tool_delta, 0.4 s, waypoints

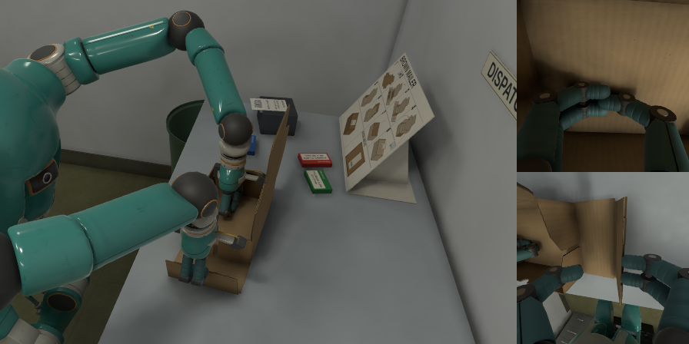R -27 659 618, 8 94 34, -21 35 -91, 43, tips 0 -32 130, 12 28 129, -12 28 129. L 13 739 853, 1 100 -1, -22 -1 -97, 0, tips 0 4 125, 12 0 126, -12 0 126. Base. Camera 1537, 7 58 81, 99 -12 0

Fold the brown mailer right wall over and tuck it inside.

R500478512519500500498t500500500i500499502m500499502 L499502510499499501501t500492495i500507498m500508497 B500500500
